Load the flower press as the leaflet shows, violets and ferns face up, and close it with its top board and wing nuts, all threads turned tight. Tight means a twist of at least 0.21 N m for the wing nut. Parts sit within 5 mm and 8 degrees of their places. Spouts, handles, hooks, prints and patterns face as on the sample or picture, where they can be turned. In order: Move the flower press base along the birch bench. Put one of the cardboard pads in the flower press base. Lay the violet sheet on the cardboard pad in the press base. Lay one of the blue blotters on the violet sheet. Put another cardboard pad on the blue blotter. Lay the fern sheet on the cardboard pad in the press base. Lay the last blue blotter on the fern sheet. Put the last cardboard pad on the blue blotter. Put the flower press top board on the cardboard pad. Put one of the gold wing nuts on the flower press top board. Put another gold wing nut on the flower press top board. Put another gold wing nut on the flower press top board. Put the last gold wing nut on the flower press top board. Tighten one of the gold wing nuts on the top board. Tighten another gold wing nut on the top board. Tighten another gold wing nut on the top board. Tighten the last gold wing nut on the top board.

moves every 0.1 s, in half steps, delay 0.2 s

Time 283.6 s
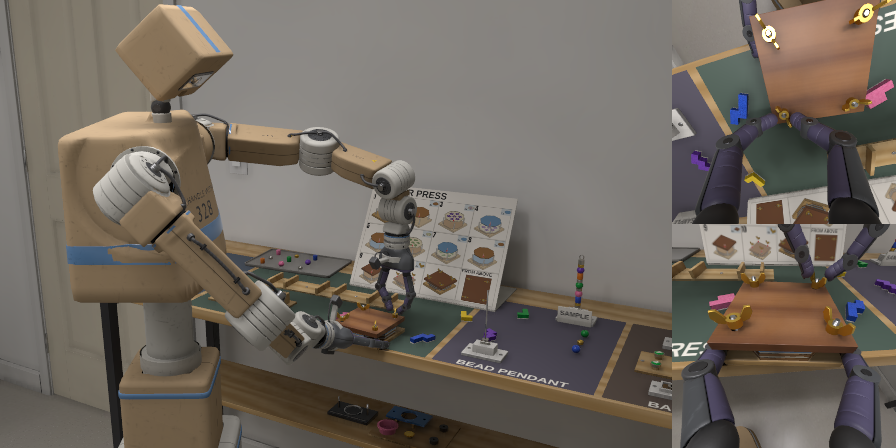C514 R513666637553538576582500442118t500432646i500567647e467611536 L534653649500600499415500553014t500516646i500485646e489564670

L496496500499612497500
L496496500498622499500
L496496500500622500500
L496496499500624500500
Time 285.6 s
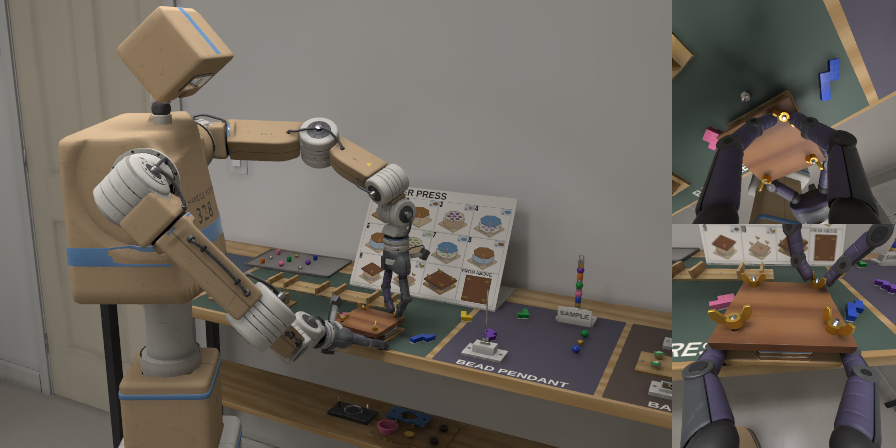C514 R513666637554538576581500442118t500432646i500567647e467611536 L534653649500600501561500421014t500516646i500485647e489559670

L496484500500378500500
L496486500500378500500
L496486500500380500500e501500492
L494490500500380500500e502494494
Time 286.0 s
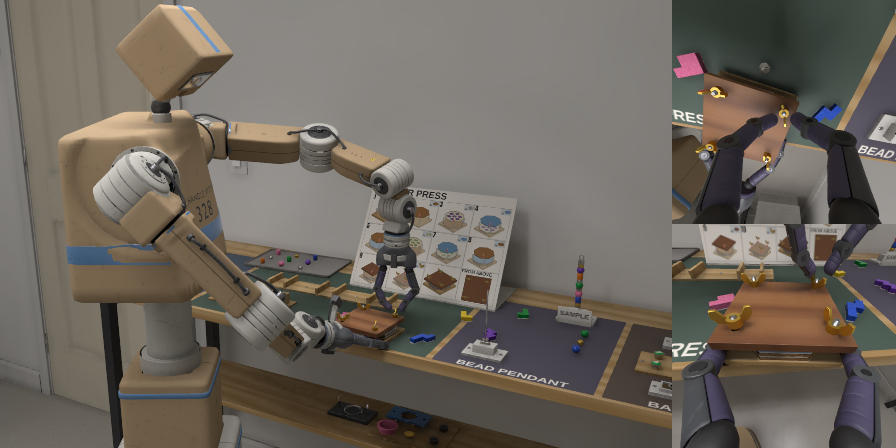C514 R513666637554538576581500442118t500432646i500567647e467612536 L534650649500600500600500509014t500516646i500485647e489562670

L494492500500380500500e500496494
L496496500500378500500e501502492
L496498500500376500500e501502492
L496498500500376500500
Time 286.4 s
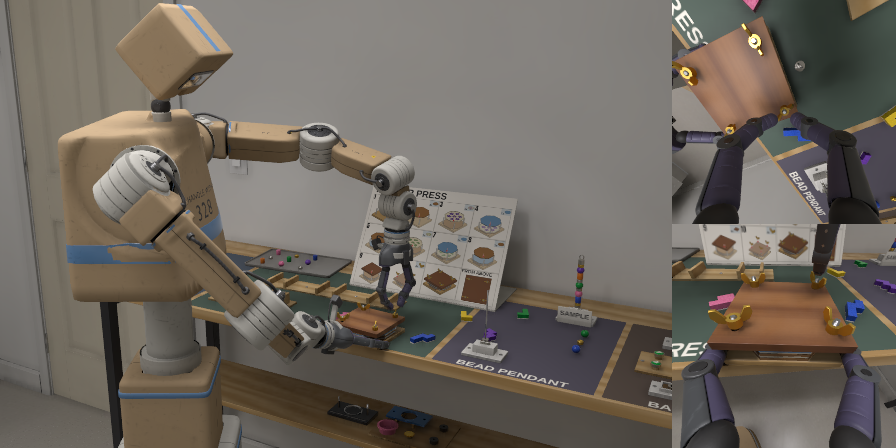C514 R513666637554538576581500442118t500432646i500567647e466611537 L534649649500600500566500575014t500516646i500485647e489561671

L496496500500378500500e500502496
L493500502499378502500e501502496
L496506500500378500500
L496512500500376500500e499516491
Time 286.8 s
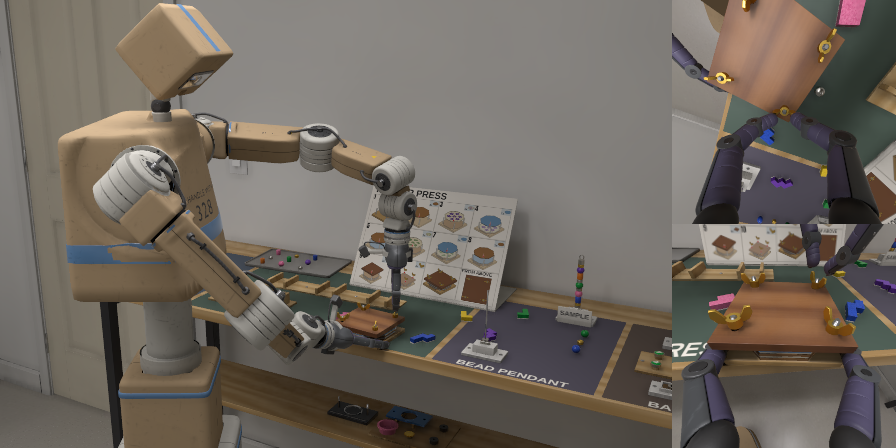C514 R513666637554538576581500442118t500432646i500567647e467611536 L534650649499600499472500596014t500516646i500485647e489561671

L494516500500380500500e501514492
L496512500500386500500e499514491
L496508500500428500500
L496500500500470500500
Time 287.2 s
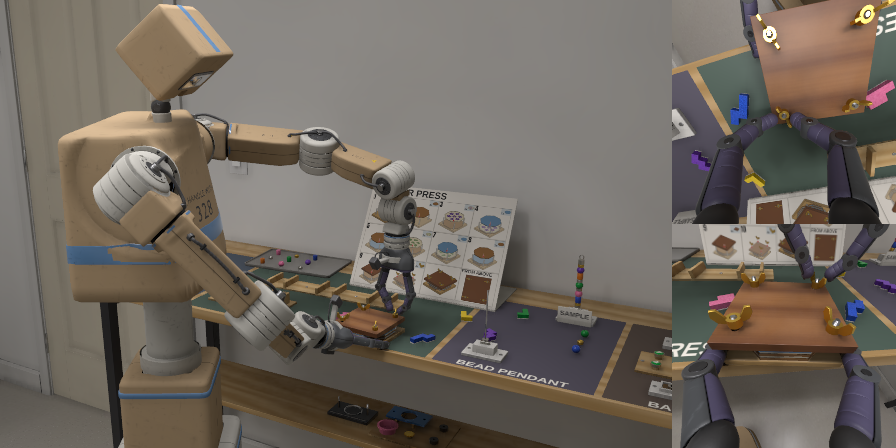C514 R513666637554538576581500442118t500432646i500567647e467612536 L534653649500600499414500551014t500516646i500485647e489564670

hold
L496496500
L494498500500510500500
L494498500500550500500
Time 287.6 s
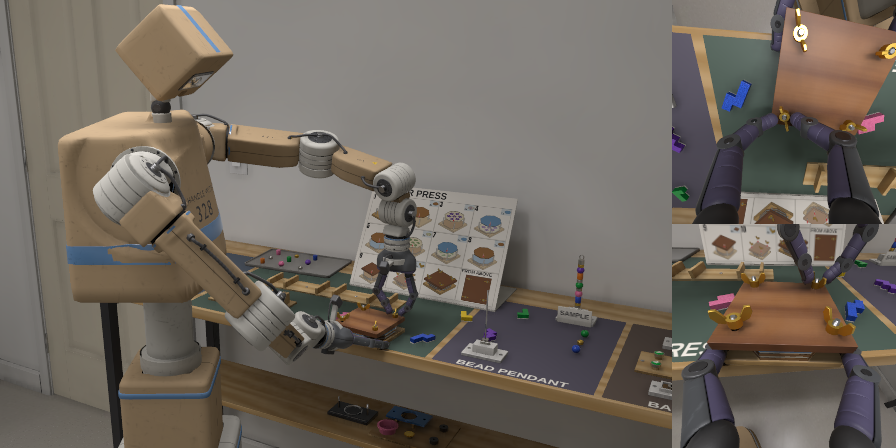C514 R513666637554538576581500442118t500432646i500567647e467612536 L534653649500600499408500540014t500516646i500485647e488565670

L496496500500594500500
L496496500500616500500
L496496500498622499500
L496496500498622499500
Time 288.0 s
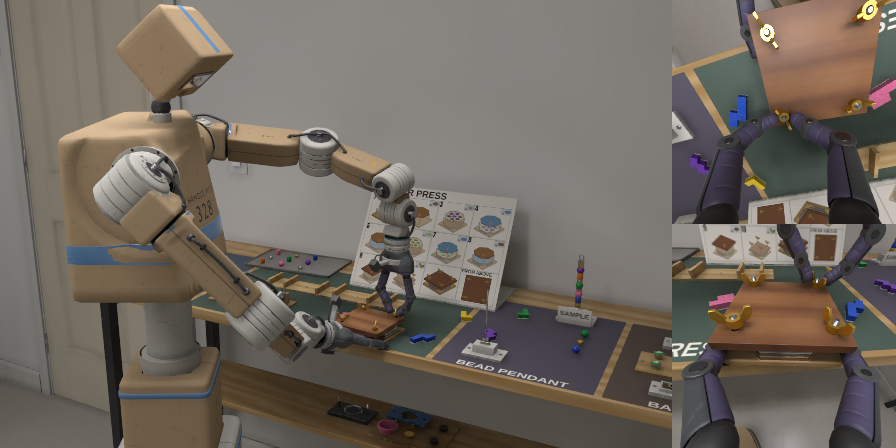C514 R513666637554538576581500442118t500432646i500567647e467612536 L534653649499600500453500588014t500516646i500485647e489563669

L496496500500622500500
L494498500501626498500
L496496500501624498500e500500496
L496498500500622500500
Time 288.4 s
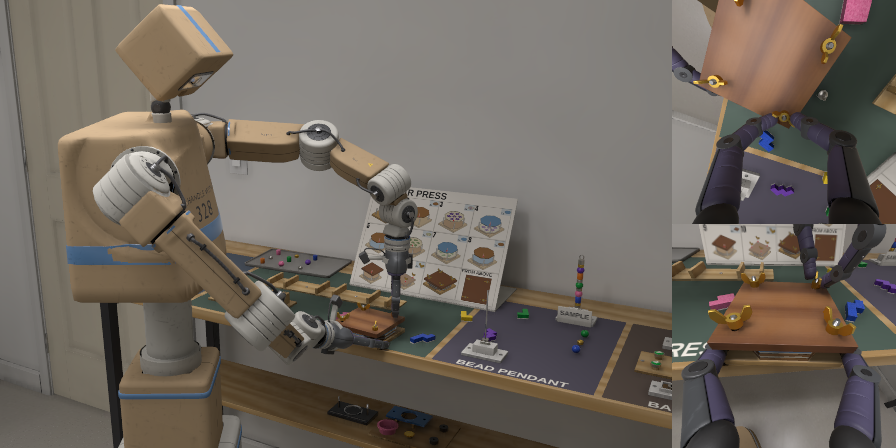C514 R513666637554538576581500442118t500432646i500567647e467612536 L534653649499600500529500596014t500516646i500485647e489559670

L496498500500622500500i500500499e500504494
L496496500500624500500e500502494
L496498500500622500500e500506494
L496498499500622500500e498504493
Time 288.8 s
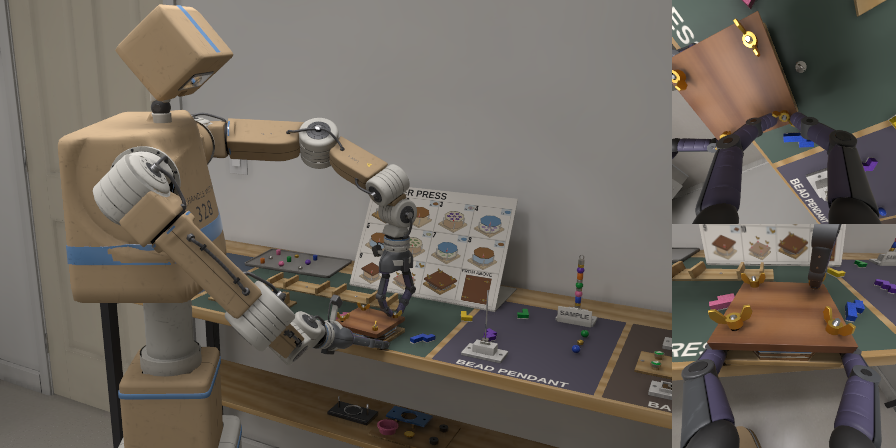C514 R513666637554538576581500442118t500432646i500567647e467612536 L534653649499600501592500538015t500516646i500484646e489559670

L496498499500622500500i500501500e498504495
L496496500500622500500e500502496
L496496500500624500500e499502497
L496498500498622499500e502504501
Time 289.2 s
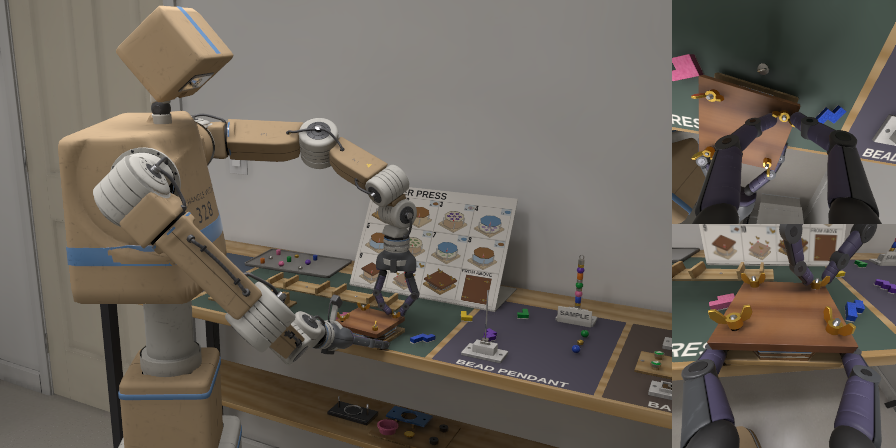C514 R513666637554538576582500442118t500432646i500567647e467612536 L534653649500600501588501452015t500516646i500484646e489558670

L496498500498606499500e499504502
L496494500500526500500i500502500
L496492499501434498500
L496488499500388500500i500501500
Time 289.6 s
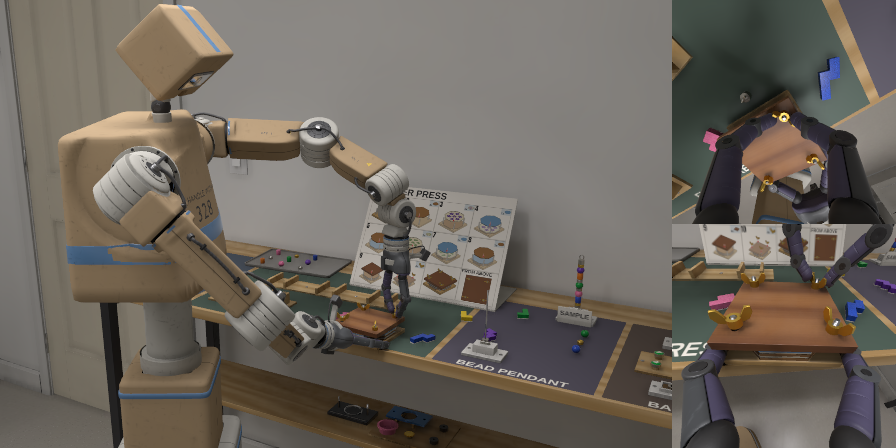C514 R513666637554538576582500442118t500432646i500567647e466611536 L534653649500600500545500411015t500516646i500484647e489559670

L496484500500376500500
L496484500500378500500i500499500
L496484500500378500500
L495486502502378501500e499500487
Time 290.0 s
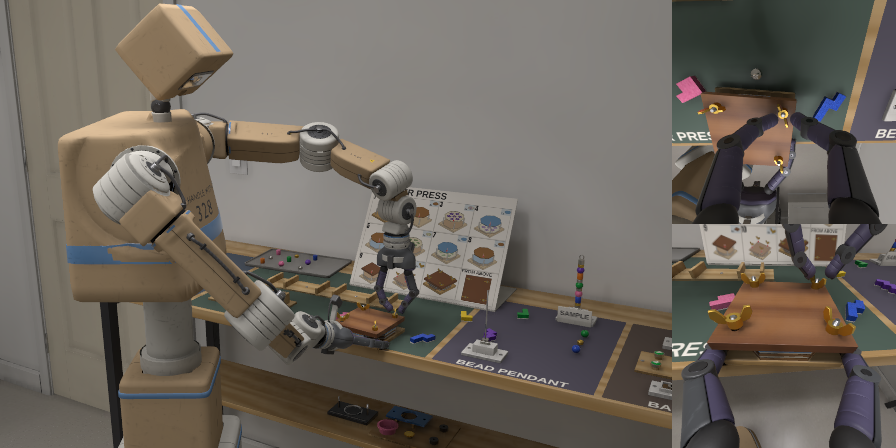C514 R513666637553538576582500442118t500432646i500567647e466611536 L534651648500600500597500474013t500516646i500485646e489561671

L494490500501378503500e499494487
L494492500500376500500e500496494
L496496499500378500500e499502491
L496496500500376500500
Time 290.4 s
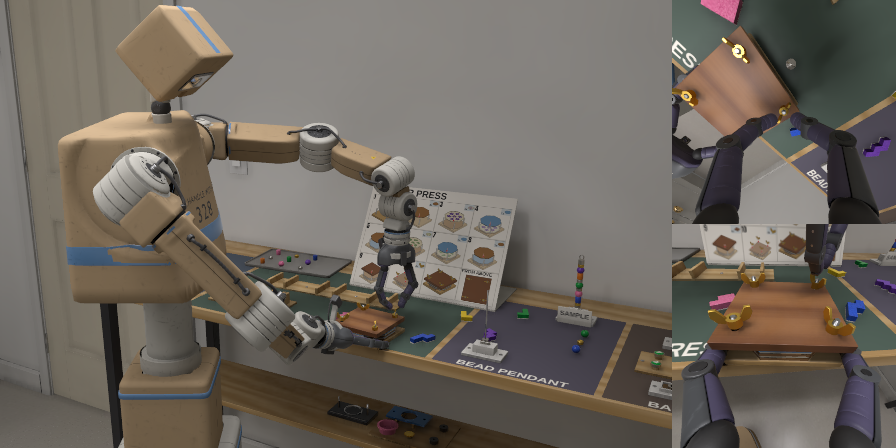C514 R513666637553538576582500442118t500432646i500567647e467612536 L534649649499600501581500558014t500516646i500485647e489561670

L496498500500376500500e500504496
L496498500500376500500e499498497
L494500500500380500500
L494506500500376500500e500512496
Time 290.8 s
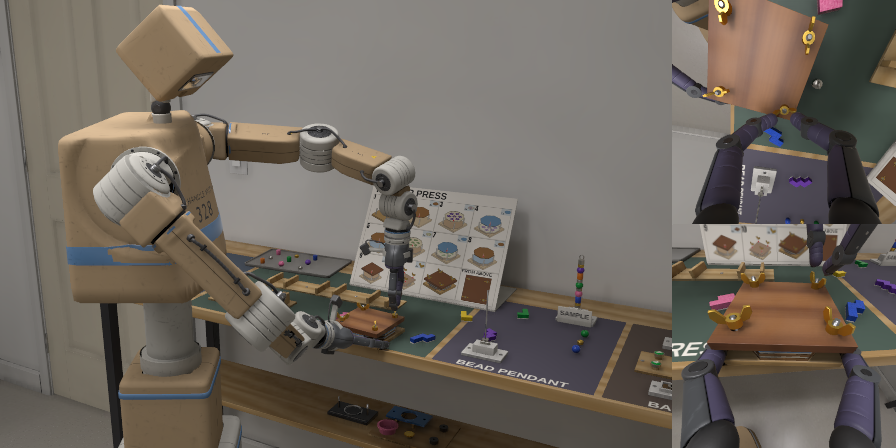C514 R513666637553538576582500442118t500432646i500567647e467611536 L534649649499600500506500600014t500516646i500485647e489561670

L495512502500378500500
L496516500500378500500e499516491
L496514500500394500500e500514489
L496506500500478500500e499502491
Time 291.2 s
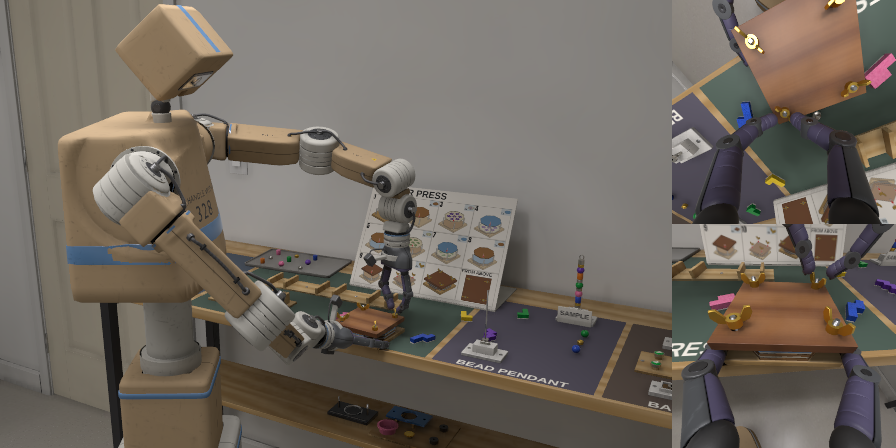C514 R513666637553538576582500442118t500432646i500567647e467611536 L534652649500600499426500567014t500516646i500485647e489564670

L494502500500564500500
L496498500500614500500
L496496500500620500500
L496496499500624500500
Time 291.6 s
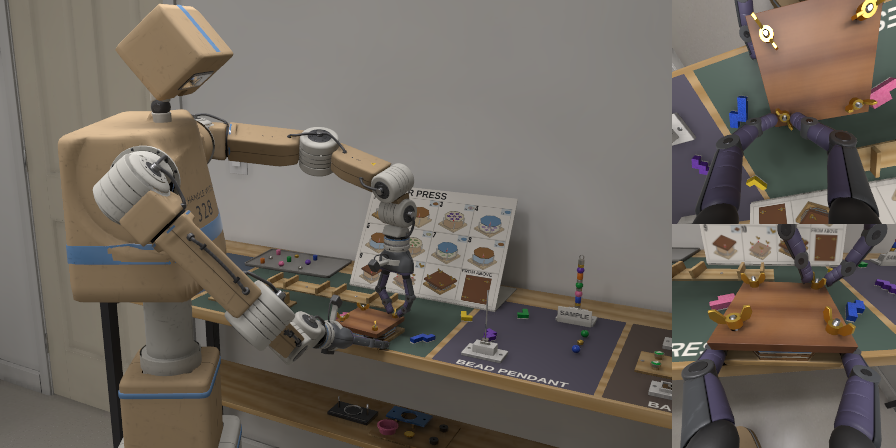C514 R513666637553538576582500442118t500432646i500567647e467611536 L534654649499600500443500582014t500516646i500485647e489563670

L496496500498624499500
L496496500498622499500
L497496501500622500500e499500491
Rt500521503i500463503 L498496499501624498500e501508492
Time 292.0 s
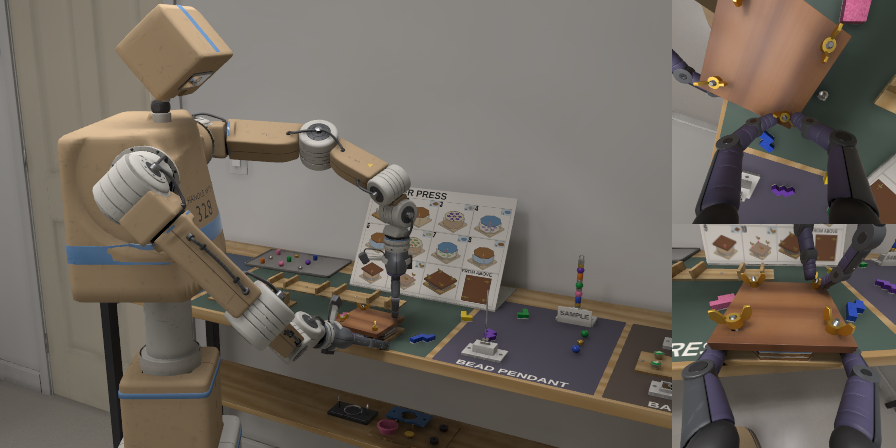C514 R513666637553538576582500442118t500432646i500567647e467611536 L534654649499600500528501596015t500516646i500484647e489558670

L496498499501622498500i500501500e500506496
L496498499500624500500
L496498500500624500500e500504496
L496496500500622500500
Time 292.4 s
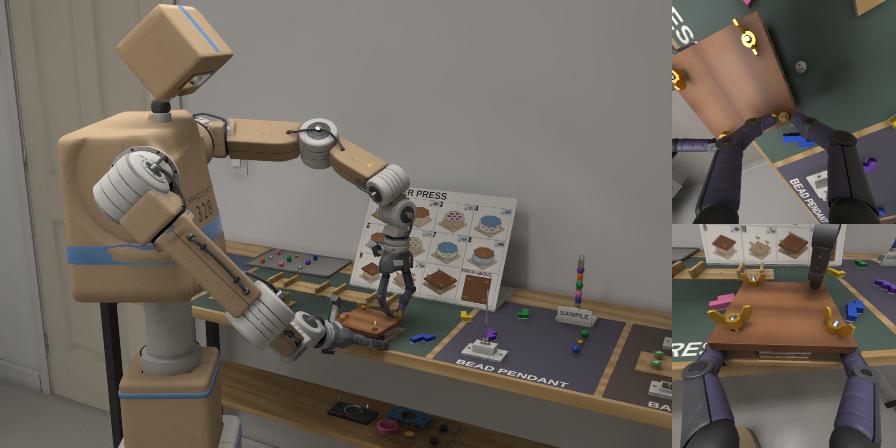C514 R513666637554538576581500442118t500432646i500567647e467611536 L534654649499600501593500538015t500516646i500484647e489558669

L496498500500624500500i500502500e499506497
L496496499500622500500e500506496
L496498500500622500500i500502499e501508498
L496498500500624500500
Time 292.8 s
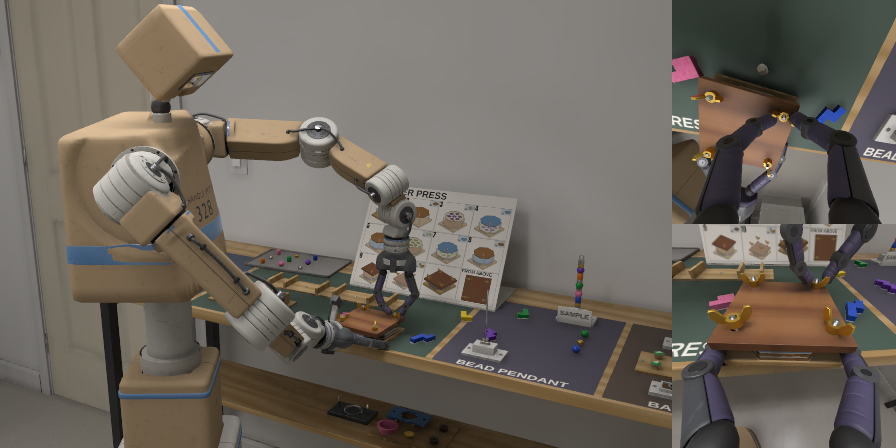C514 R513666637554538576581500442118t500432646i500567647e467612536 L534654649500600501588500453015t500516646i500484647e489558670

L496496500500604500500e499502497
L496494499500526500500
L496492500498434499500
L496488500500388500500
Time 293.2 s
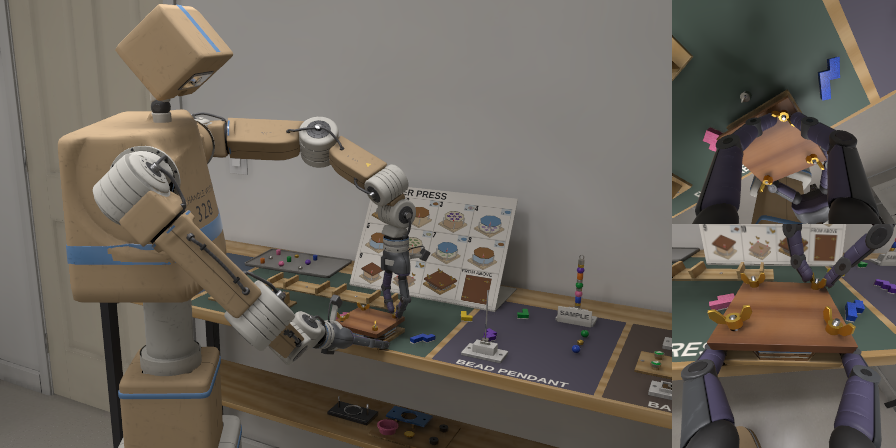C514 R513666637554538576581500442118t500432646i500567647e466611536 L534653649500600501545501411015t500516646i500484647e489559670

L496486500500376500500
L496484499500378500500i500499500
L496484500500376500500
L493486502502380501500e499498491
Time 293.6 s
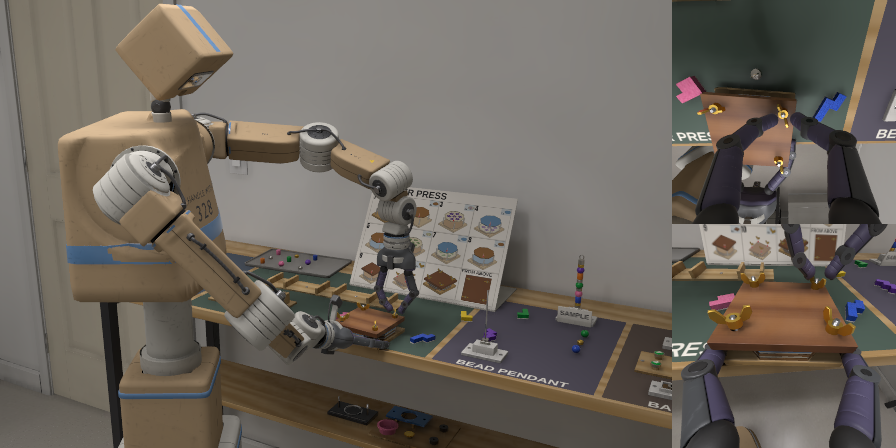C514 R513666637553538576582500442118t500432646i500567647e466611536 L534651649500600500599500485014t500516646i500485646e489562671

L494490500502376501500e498494489
L496492500500380500500e501498492
L496496500500376500500e499500491
L496498500500376500500
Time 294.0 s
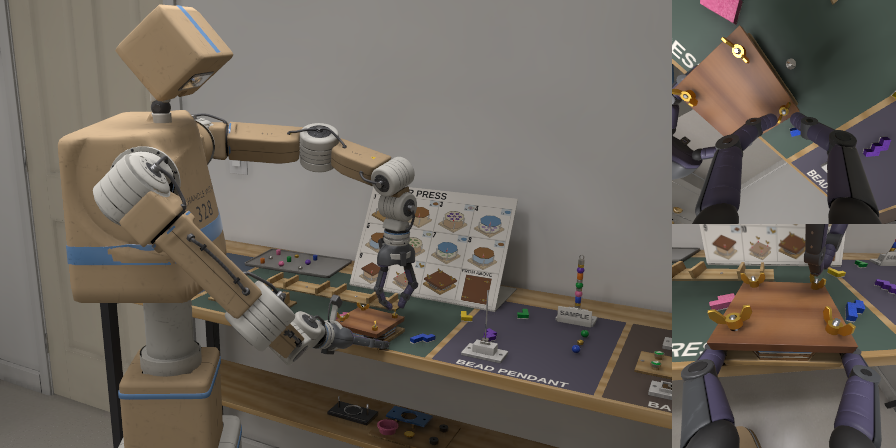C514 R513666637553538576582500442118t500432646i500567647e467611536 L534649649499600501581500558014t500516646i500485646e489561670

L496496499500378500500e499504491
L494498500500378500500
L494500500500380500500e498502499
L493508502500376500500
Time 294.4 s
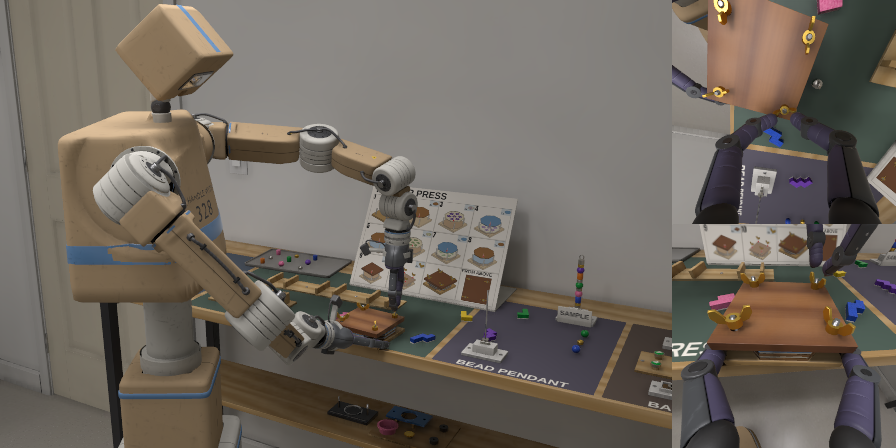C514 R513666637553538576582500442118t500432646i500567647e467611536 L534650648499600500495500600014t500515646i500485646e489562670

L495512502500376500500e500512496
L496516500500376500500e497516490
L496512500500386500500e497514492
L496506500500426500500e497510492
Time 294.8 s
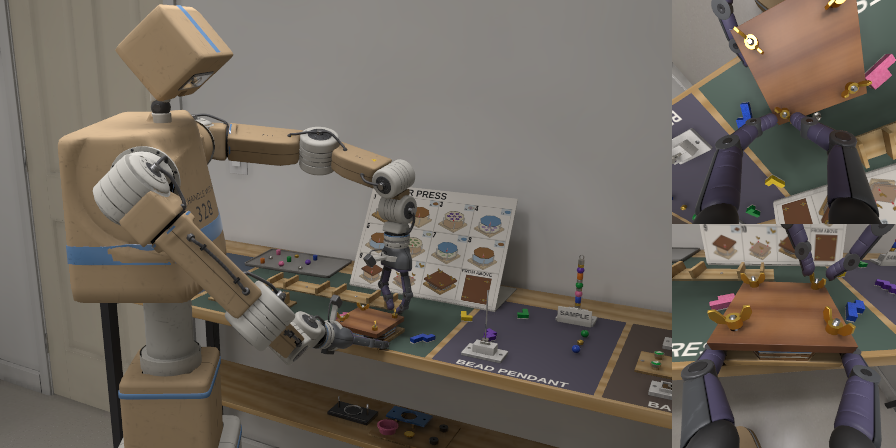C514 R513666637553538576582500442118t500432646i500567647e467611536 L534653649499600500419500559014t500515646i500485646e489564670

L496502500500472500500
hold
hold
L496496500500550500500
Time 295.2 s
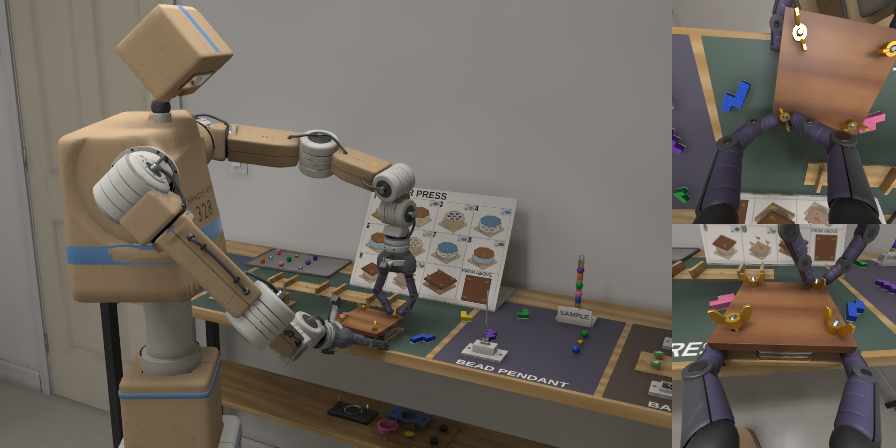C514 R513666637553538576582500442118t500432646i500567647e467611536 L534654649499600499408500540014t500515646i500485646e488565669

L496496500500598500500
L494496500498620499500
L494496500498622499500
L496496500501622498500
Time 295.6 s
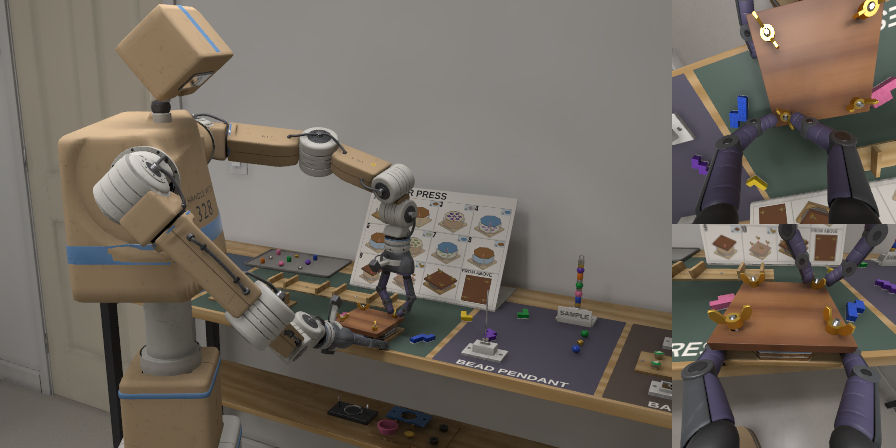C514 R513666637553538576582500442118t500432646i500567647e467611536 L534654648499600499444500583014t500516646i500485646e489563670

L497496501501622498500
L496496500500622500500e499494491
L496496500500624500500i500501500
L496498499500624500500i500502500e500504489
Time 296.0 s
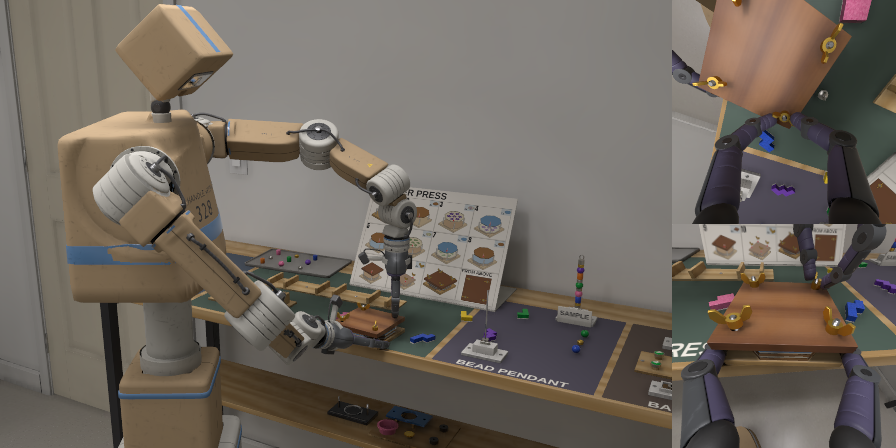C514 R513666637554538576581500442118t500432646i500567647e467611536 L534654649499600500540500592016t500516646i500483647e489559670

L496498500500622500500e498508493
L496498499500624500500i500503500e498508493
L496498500500618500500e498504495
R498498499500500500500 L496496500500490500500e500504496
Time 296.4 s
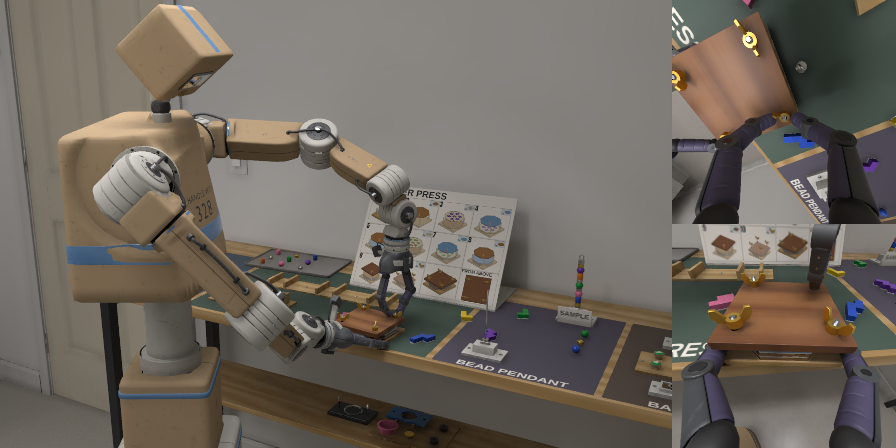C514 R513666637554538575581500442118t500432646i500567647e467612536 L534654649499600501593500538016t500516646i500483647e489559669

hold
Li500503499
Li500500499
Li500499500
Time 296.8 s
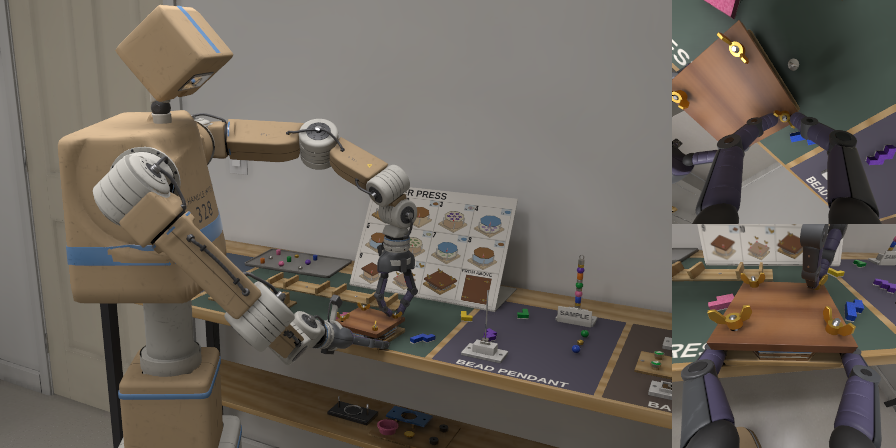C514 R513666637554538575581500442118t500432646i500567647e467612536 L534654649499600501591501542013t500516646i500486646e489559669

L496498500500502500500t500499500i500500501
L496500500498520499500t500497499i500505499
L496502500499542497500t500499500i500501500
L496500500499554497500e501504503
L496498500500558500500
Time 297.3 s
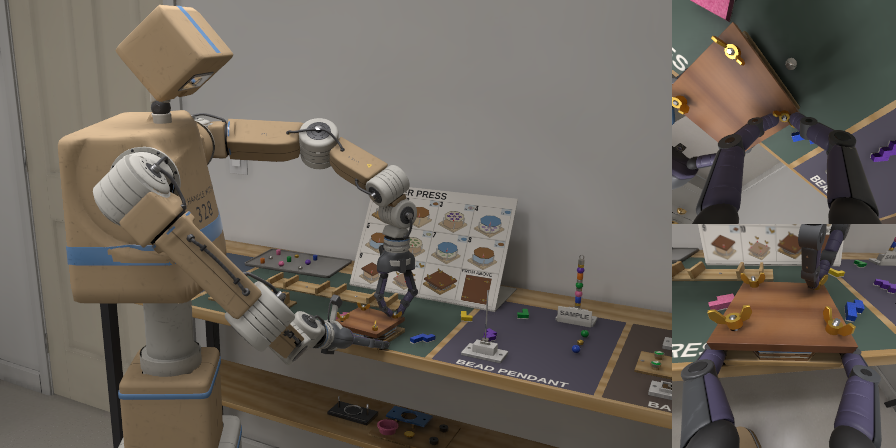C514 R513666637554538575581500442118t500432646i500567647e467612536 L534654649500600500596500529012t500515646i500486647e489558670

L496500500500558500500
L496500500500558500500t500498500e498506495
L496500500500546500500i500502499
L496500500500532500500
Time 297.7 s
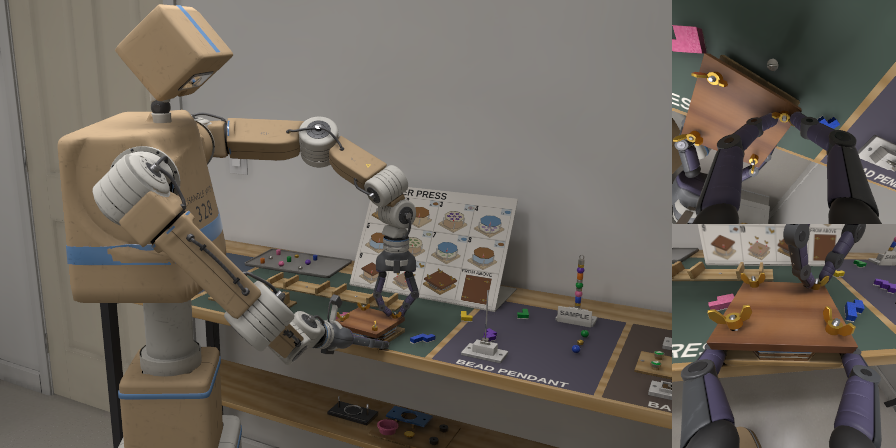C514 R513666637554538575581500441118t500432646i500567647e466612537 L534654649500600500599500488014t500516646i500485647e489558670

L496500500500524500500t500497499
L496500500500520500500i500503499e500510496
L496500500500520500500
L494498500500520500500i500504499
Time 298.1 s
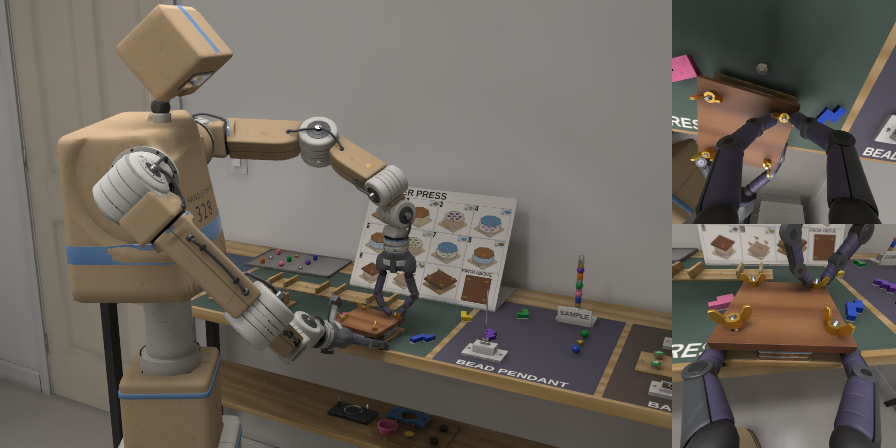C514 R513666637554538575581500441118t500432646i500567647e466612537 L534654649500600500595500470014t500515646i500484647e489558670

L494498500500522500500
L496500500500522500500t500497499i500504499
L496500500502522501500t500496499i500504499e498510489
L496498500502522501500
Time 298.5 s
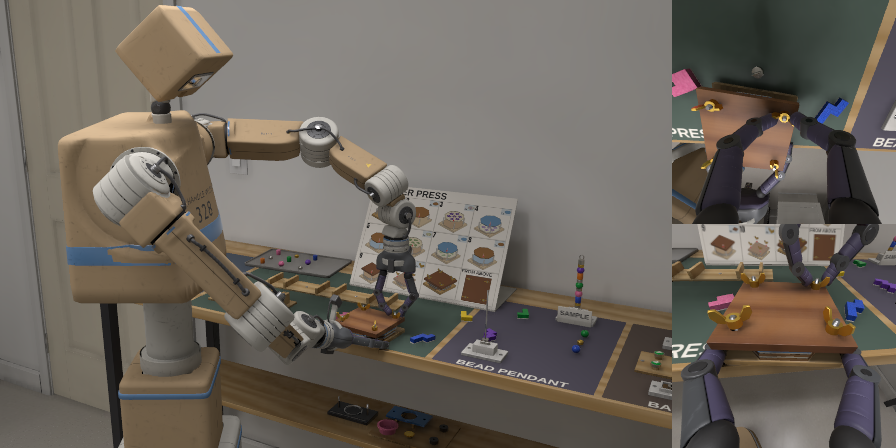C514 R513666637554538575581500441118t500432646i500567647e466612537 L534654649500600499590500457014t500515646i500485647e489558671

L496498500500522500500i500505499
L496500500500522500500t500496499
L496500500500532500500e498508493
L496500500500548500500t500495499i500506499
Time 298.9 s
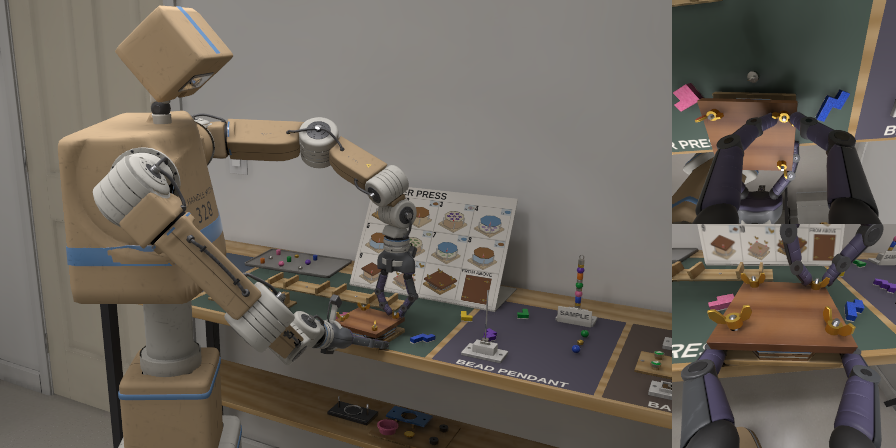C514 R513666637554538575581500441118t500432646i500567647e467612536 L534654649500600500583500444014t500515646i500485647e489558670

L496500500500544500500i500506498e500508496
L496500500501532498500
L495500502500524500500t500495498
L495500502500522500500i500507498
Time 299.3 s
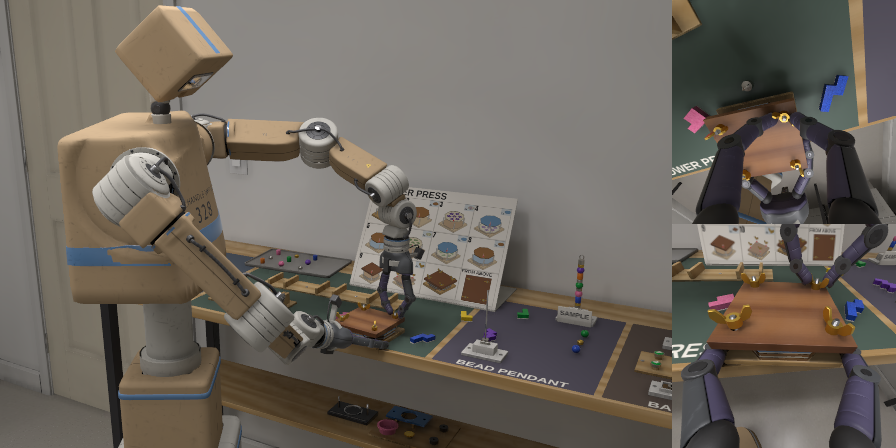C514 R513666637554538575581501441118t500432646i500567647e467612536 L534654649500600500565500424014t500515647i500485647e489559670

L496500500500522500500t500494498e501510492
L494500500500522500500t500494498
R498498499500500500500 L496496500500496500500i500508497
Lt500493497
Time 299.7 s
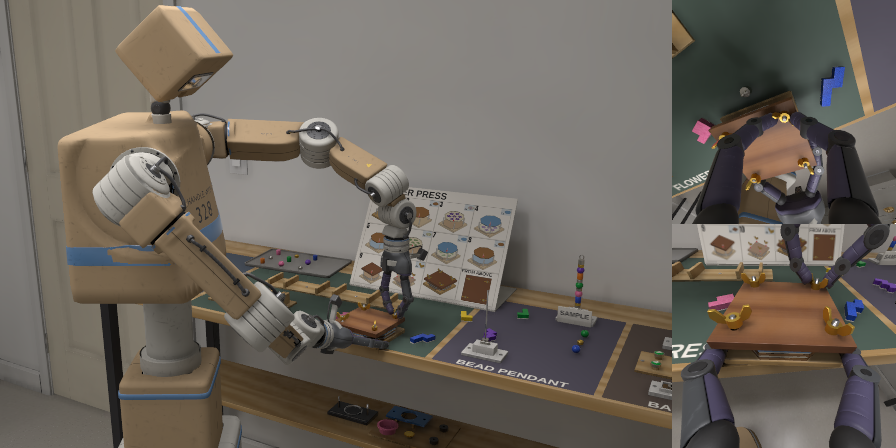C514 R513666637554538575581501441118t500432646i500566647e466612537 L534654649500600499554499416014t500516647i500485647e489559670

hold
hold
hold
R498498499501496498500i500465503 L496496500500484500500t500497498i500504497
R498498499499494497500 L496492500500464500500
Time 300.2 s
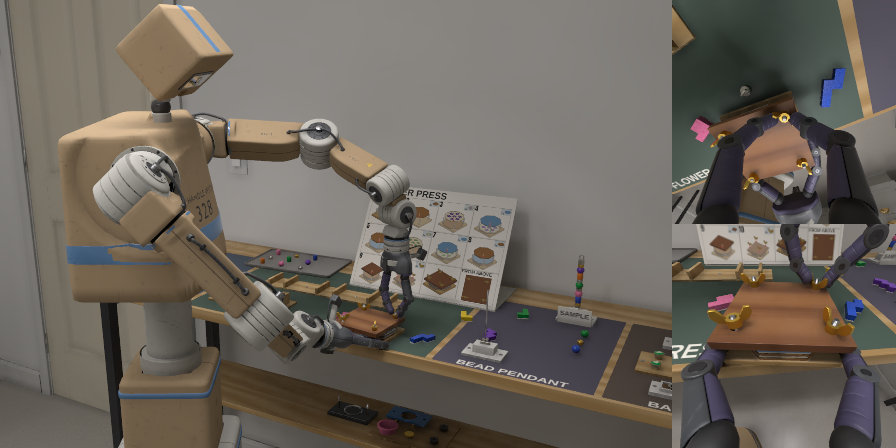C514 R513666637555538575581501441118t500432646i500566647e466612537 L534654649500600500559500419013t500515646i500486647e489559671

L496476500500450500500t500498498i500503498
L494458498500444500500
L484446498500450500500t500501500i500500499
L469446497502454501500t500504501i500496501
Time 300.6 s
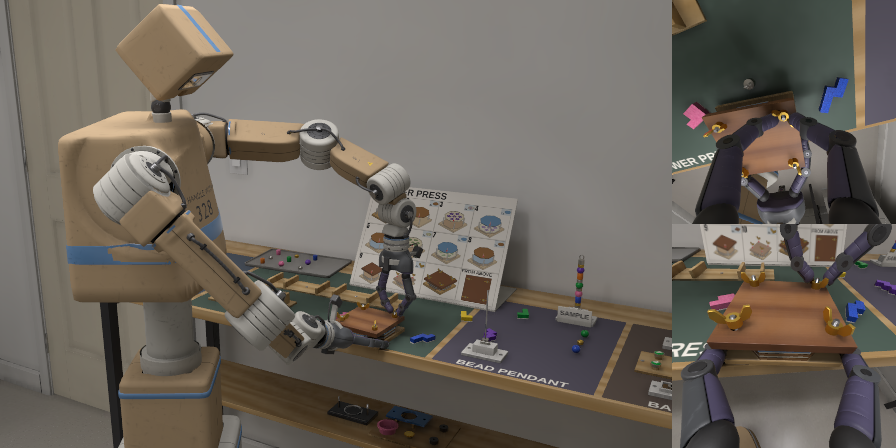C514 R513666638553538576582500443118t500432646i500567647e467611537 L534650649500600499582499442008t500513644i500488645e489558672

L449462493502442501500t500504502i500495502e498476540
L431482491500424500500e495480547
L419492488499408502500e493484540
L415494487499400502500e494482528
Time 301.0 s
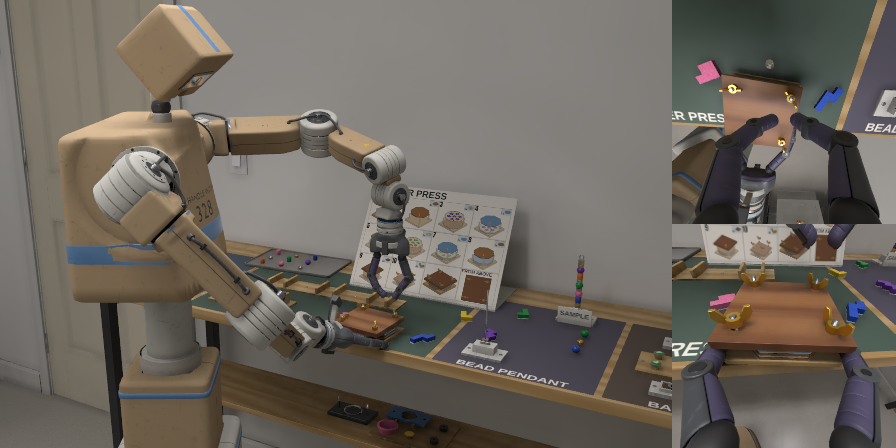C514 R513666637553538576582500443118t500432646i500567647e467612536 L527643648501600500597499475016t500517646i500484646e488552682

L413500488501400503500e495490524
L424498490499410502500e495488518
L441500492499430502500
L460500493499452502500
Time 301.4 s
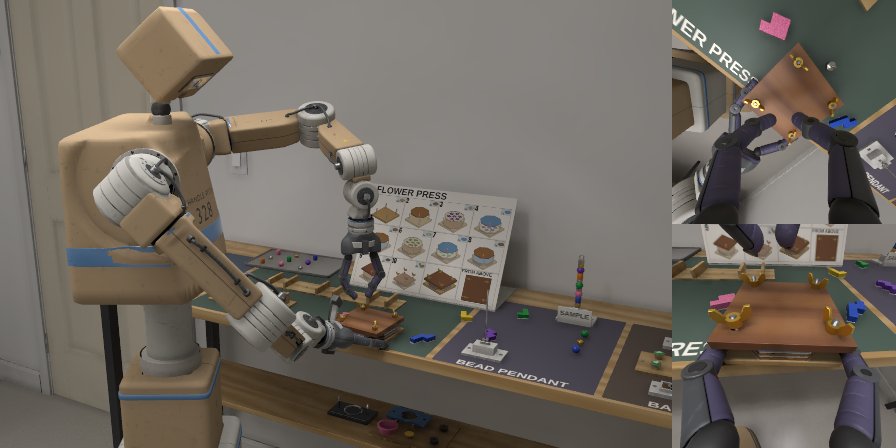C514 R513666637553538576582500443118t500432646i500567647e467612536 L510642645501600500591499542017t500517646i500483646e487549688

L476512495501474503500
L490524498501490503500
L496526499
L496522499
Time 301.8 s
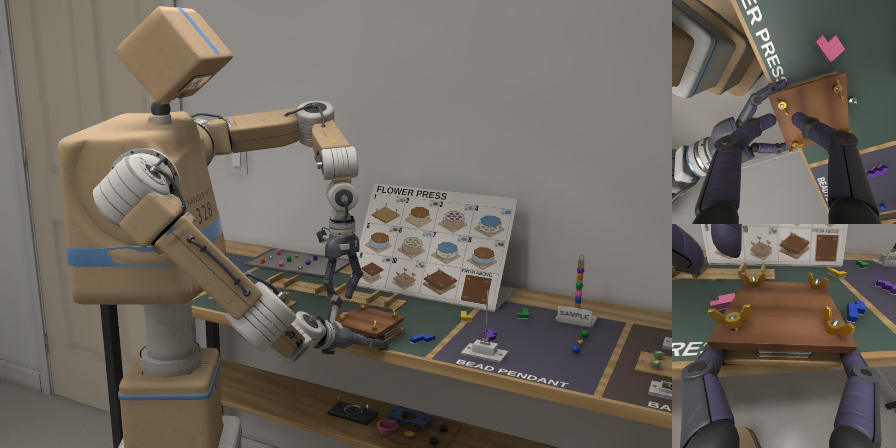C514 R513666637553538576582500443118t500432646i500567647e467612536 L503644644500600501574499567017t500517646i500483646e487551688

hold
L498502499
hold
hold
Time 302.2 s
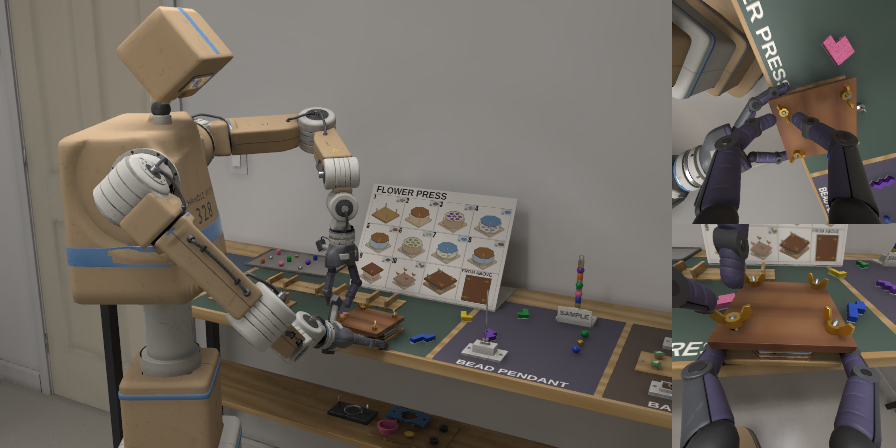C514 R513666637553538576582500443118t500432646i500566647e467612536 L503648644500600501574500567017t500517646i500483646e487554688

hold
hold
hold
L501498498
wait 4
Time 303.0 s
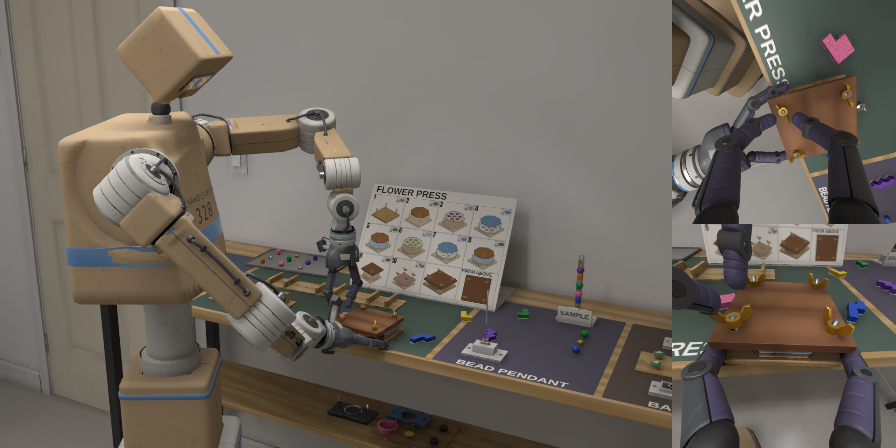C514 R513666637553538576582500443118t500432646i500566647e467612536 L503648644500600501574500567017t500517646i500483646e487554688

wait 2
L496506499500502500500t500497499i500503499
L497516497500506500500t500494498i500509497
L497518497t500498499i500503499
L499514497498510499500t500502501i500498501
L498508499498544499500
